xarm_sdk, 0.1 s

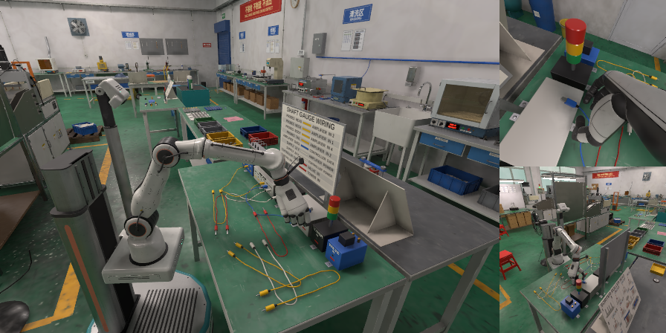R 749 -20 894, 24 36 -90, 31 -91 -28, 20, tips 24 38 155, 24 96 156, 9 62 105, -14 57 94, -30 56 85. Base. Camera 493 -905 1554, 4 91 -42, 100 -4 0
arm.set_servo_cartesian([749.5, -19.8, 893.8, -163.1, -19.2, 13.4])
arm.set_gripper_position(122)
arm.move_thumb(23.7, 37.8, 154.7)
arm.move_index(24.2, 95.7, 156.3)
arm.move_middle(8.9, 61.6, 105.3)
arm.move_ring(-14.4, 57.3, 93.6)
arm.move_little(-30.2, 55.6, 84.8)
base.move(0.0, 0.0, 0.0)

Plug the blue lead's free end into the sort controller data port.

arm.set_servo_cartesian([748.7, -19.2, 892.7, -154.3, -18.8, 10.5])
arm.set_gripper_position(121)
arm.move_thumb(23.8, 37.7, 154.6)
arm.move_index(24.0, 95.0, 156.4)
arm.move_middle(8.9, 61.6, 105.1)
arm.move_ring(-14.6, 57.6, 93.6)
arm.move_little(-29.8, 55.6, 84.8)
base.move(-0.1, 0.2, 0.0)
